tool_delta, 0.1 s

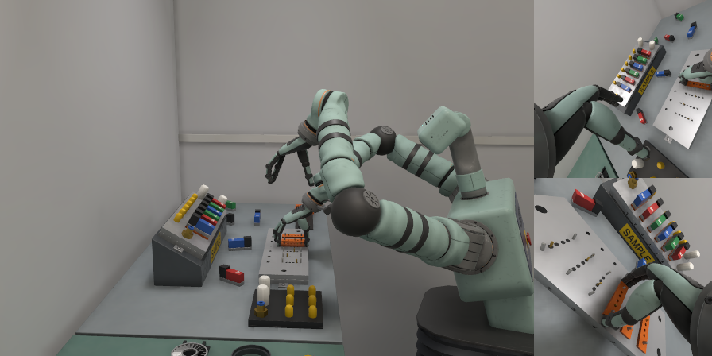R 72 512 1402, 0 100 5, -100 0 7, 64, tips 13 2 105, 17 78 105, 3 78 105. L 57 283 1206, 0 100 0, 91 0 -42, 81, tips 13 10 103, 18 -89 104, 3 -90 105. Base. Camera 549, 0 22 97, 100 0 0

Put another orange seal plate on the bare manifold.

R500500500500500500502t500499500i500501500m500501500 L500500500500500500500
